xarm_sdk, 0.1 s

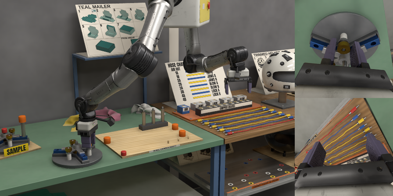R -253 0 221, -4 -4 -100, 96 26 -5, 94. L 314 465 71, 0 -1 -100, -5 100 -1, 34. Base. Camera -420 1914 672, 30 -92 -25, -95 -30 -2
right.set_servo_cartesian([-252.8, -0.1, 221.4, -176.9, 1.7, 105.0])
right.set_gripper_position(850)
left.set_servo_cartesian([313.6, 464.8, 70.7, -179.7, 0.2, -177.1])
left.set_gripper_position(310)
base.move(0.0, 0.0, 0.0)

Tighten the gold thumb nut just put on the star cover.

right.set_servo_cartesian([-253.0, -0.3, 221.6, -176.9, 1.7, 105.0])
left.set_servo_cartesian([313.1, 464.0, 70.7, -179.7, 0.3, -151.7])
base.move(-0.1, -0.1, 0.0)
